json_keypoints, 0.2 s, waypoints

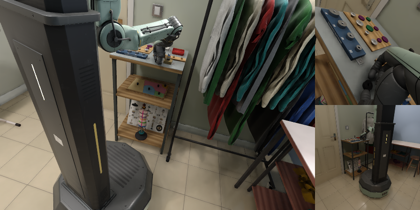R 470 25 819, 0 0 -100, 68 73 0, 17, tips 22 31 129, 23 82 130, 8 53 90, -13 48 80. Base. Camera -347 -454 1209, 71 37 -60, 54 -83 13
{"arm": {"points": [470.5, 25.2, 938.9, 457.7, 11.6, 819.0, 482.9, 38.6, 818.9], "thumb": [22.1, 31.2, 129.1], "index": [23.1, 81.6, 130.4], "middle": [7.5, 52.8, 89.6], "ring": [-13.4, 48.4, 79.7]}, "base": [0.0, 0.0, 0.000]}

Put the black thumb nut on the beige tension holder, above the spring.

{"arm": {"points": [470.6, 25.2, 939.2, 458.3, 12.0, 819.2, 482.7, 38.2, 819.2], "thumb": [22.2, 33.1, 129.1], "index": [23.1, 80.1, 130.4], "middle": [7.5, 52.1, 88.9], "ring": [-13.3, 48.4, 79.8]}}
